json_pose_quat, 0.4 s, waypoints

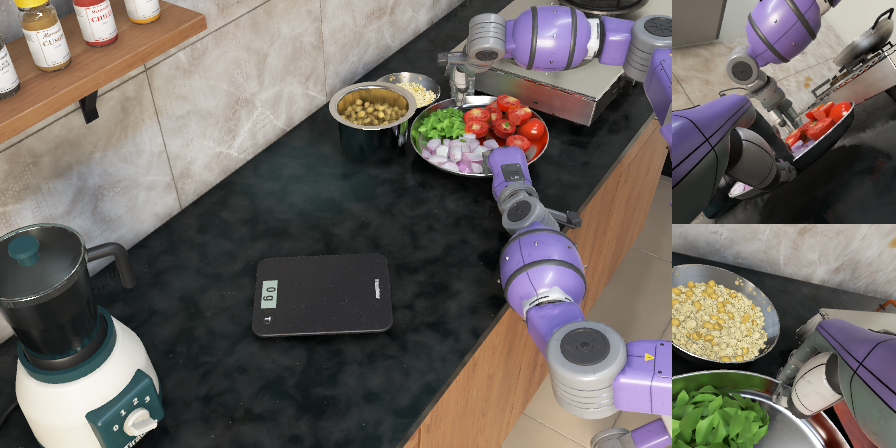R 317 -705 44, 0 1 -100, -3 -100 -1, 0, tips 15 42 123, 20 53 126, 2 54 125, -12 55 122. L 306 -442 48, -3 -71 -71, 4 71 -71, 0, tips 15 -43 124, 22 -53 126, 4 -54 124, -13 -54 122. Camera 705 558 874, -6 -74 -67, -99 13 -5
{"right": {"position": [0.317, -0.705, 0.044], "rotation": [0.004, -1.000, 0.017, -0.002], "gripper": 0.000, "thumb": [0.015, 0.042, 0.123], "index": [0.020, 0.053, 0.126], "middle": [0.002, 0.054, 0.125], "ring": [-0.012, 0.055, 0.122]}, "left": {"position": [0.306, -0.442, 0.048], "rotation": [0.009, -0.024, -0.924, 0.382], "gripper": 0.000, "thumb": [0.015, -0.043, 0.124], "index": [0.022, -0.053, 0.126], "middle": [0.004, -0.054, 0.124], "ring": [-0.013, -0.054, 0.122]}}

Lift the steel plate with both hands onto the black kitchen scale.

{"right": {"position": [0.315, -0.702, 0.050], "rotation": [0.002, -1.000, 0.018, -0.002], "thumb": [0.021, 0.075, 0.103], "index": [0.019, 0.028, 0.113], "middle": [0.004, 0.042, 0.118], "ring": [-0.012, 0.049, 0.119]}, "left": {"position": [0.305, -0.438, 0.055], "rotation": [0.009, -0.023, -0.923, 0.383], "thumb": [0.020, -0.079, 0.103], "index": [0.019, -0.030, 0.113], "middle": [0.005, -0.044, 0.119], "ring": [-0.012, -0.049, 0.120]}}
